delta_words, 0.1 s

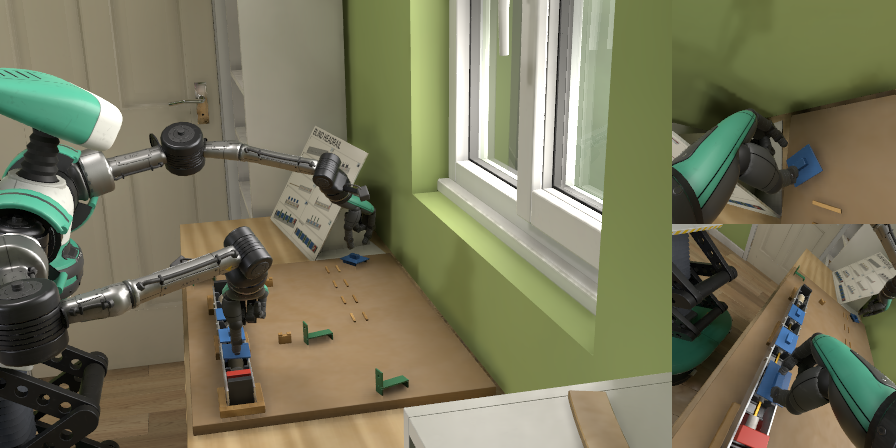R -192 594 1264, -6 100 -1, -18 0 98, 10, tips 15 29 124, 15 62 126, 7 45 63, -10 43 56, -22 41 51. L 30 616 1844, -10 99 10, -73 -1 -68, 18, tips 15 -24 124, 15 -71 126, 6 -43 74, -10 -40 66, -22 -39 60. Base. Camera 686, -1 30 96, 100 4 0

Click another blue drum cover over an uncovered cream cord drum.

R left 1 away 1 tipleft 1 close 10t501513497i502485495m500500500r500500500l500500500 L right 0t500500500i500501500m500500500r500500500l500500500 B500500500
